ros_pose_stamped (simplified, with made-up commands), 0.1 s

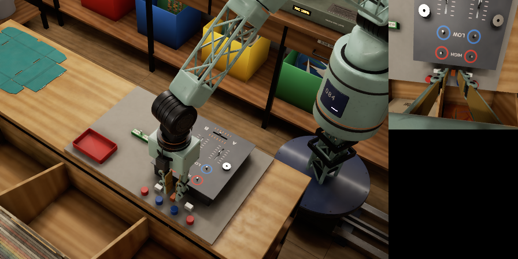R 916 125 63, 0 0 -100, -42 91 0, 31. Base. Camera 1253 761 1154, -35 -56 -75, -87 49 4
pose: {position: {x: 0.9159, y: 0.1253, z: 0.0631}, orientation: {x: 0.214, y: -0.977, z: 0.002, w: 0.000}}
gripper: {position: 0.0313}
base: {forward: 0.0000, left: 0.0000, turn_left: 0.000}

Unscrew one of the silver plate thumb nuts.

pose: {position: {x: 0.9065, y: 0.1260, z: 0.1075}, orientation: {x: 0.132, y: -0.991, z: 0.002, w: 0.001}}
gripper: {position: 0.0388}
base: {forward: 0.0001, left: 0.0001, turn_left: 0.000}
